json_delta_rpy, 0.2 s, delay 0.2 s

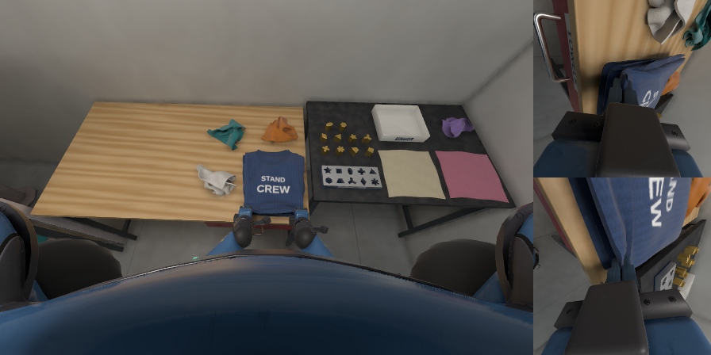R 376 -137 864, 67 -2 -74, 74 -2 67, 8. L 384 83 864, 67 -1 -74, 74 -2 67, 8. Base. Head 0 63. Camera 93 0 1743, 46 0 -89, 0 -100 0

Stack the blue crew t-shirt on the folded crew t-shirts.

{"right": {"position": {"x": -0.3, "y": 0.0, "z": -0.5}, "grip": 0.05}, "left": {"position": {"x": 0.3, "y": -0.1, "z": -0.4}, "grip": 0.05}}
